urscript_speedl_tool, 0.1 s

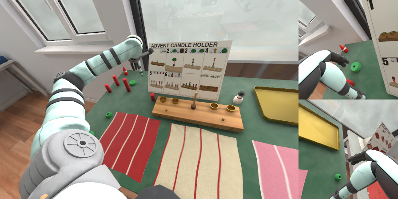R 627 349 20, 0 100 0, 83 0 56, 81, tips 13 -10 103, 18 89 104, 3 90 105. L -124 349 577, 6 100 2, 50 -1 -86, 76, tips 12 5 104, 18 -83 106, 3 -84 105. Base. Head 42 36. Camera 510, -12 72 69, 99 16 0

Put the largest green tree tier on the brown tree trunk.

speedl(in_tool([0.000, 0.000, 0.000, 0.00, 0.00, 0.00]), a=5) # right
rq_move(0) # right
set_thumb([0.000, 0.000, 0.000]) # right
set_index([0.000, 0.000, 0.000]) # right
set_middle([0.000, 0.000, 0.000]) # right
speedl(in_tool([-0.031, -0.197, 0.033, 0.01, -0.09, -0.59]), a=5) # left
rq_move(14) # left
set_thumb([0.000, 0.000, 0.000]) # left
set_index([0.000, 0.000, 0.000]) # left
set_middle([0.000, 0.000, 0.000]) # left
set_base([0.000, 0.000, 0.00])
set_head([0.00, 0.00])
